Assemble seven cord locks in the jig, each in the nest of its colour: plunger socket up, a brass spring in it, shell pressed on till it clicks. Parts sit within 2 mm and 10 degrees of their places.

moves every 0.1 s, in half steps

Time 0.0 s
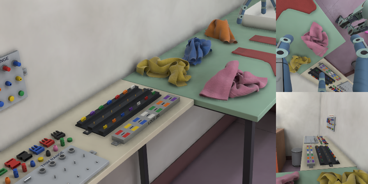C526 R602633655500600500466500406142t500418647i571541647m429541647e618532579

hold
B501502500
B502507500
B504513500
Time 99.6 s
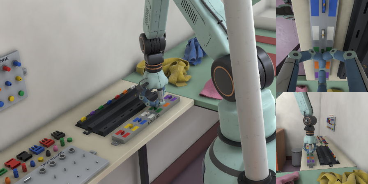C526 R503699619500600500460500592000t500494632i507505632m495503632e518561578

R500498500
R500496500i487492489
R499496503t500508494i489493491m508495494
R497496503t500506495i491494493m506496495
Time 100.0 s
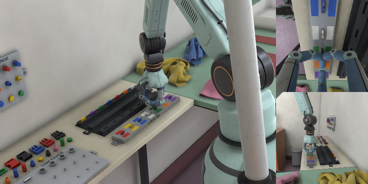C526 R503698620500600500460500592000t500494632i507505633m495504632e518560578

R498498501
R501502497
R501504497
R500504500m506497496
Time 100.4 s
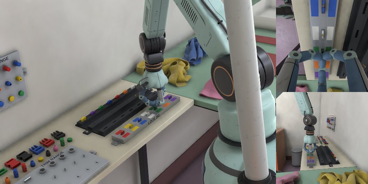C526 R503698619500600500460500592000t500494632i507505633m495503632e518561578

R500504500
R500504500
hold
Rt500508495i489493492m507496495
Rt500509494i488492491m508495494
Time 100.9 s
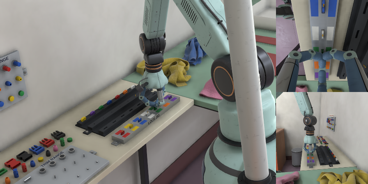C526 R503699619500600500460500592000t500494632i507505633m495504632e518561578

Rt500509493i487492489m509494493
hold
hold
R500500500
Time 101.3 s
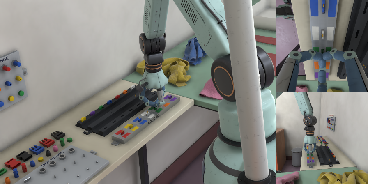C526 R503698619500600500460500592000t500494632i507505633m495503632e518561578

R500496500
hold
R502498499t500507495i490494492m505497496
R502502499
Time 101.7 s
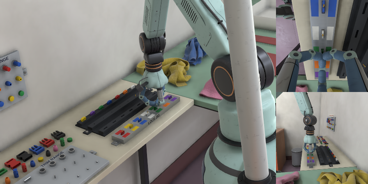C526 R503698619500600500460500592000t500494632i507505633m495503632e518560578

R500504500
R500504500
R500504500
hold
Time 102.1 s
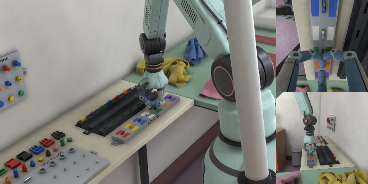C526 R503699619500600500460500592000t500494632i507505633m495504632e518561578

Rt500508494i489493491m506496495
Ri488492490m507495494
Rt500509493i487491489m508494493
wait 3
R500498500
R500496500
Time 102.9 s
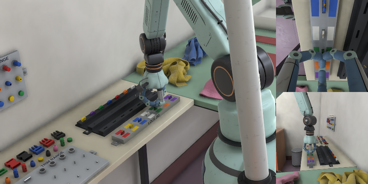C526 R503698619500600500460500592000t500494632i507505633m495503632e518561578

Rt500508494i488492490m506495495
R499498503t500506495i490494492m504496497
R499500503
R500504500
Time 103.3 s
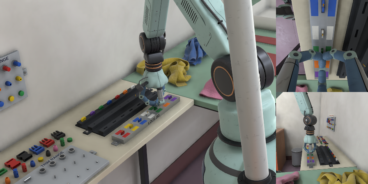C526 R503698620500600500460500592000t500494632i507505633m495503632e518560578

R500506500
Rm504497497
R500504500t500507495i489493491m505496496
Rt500508494i488493490m506496495
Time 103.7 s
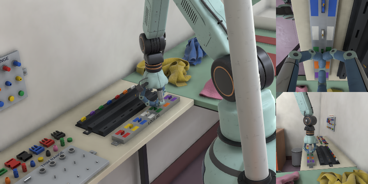C526 R503699619500600500460500592000t500494632i507505633m495503632e518561578

Rt500509493i487492489m507495494
Rm508495494
Ri487492489
R501498502
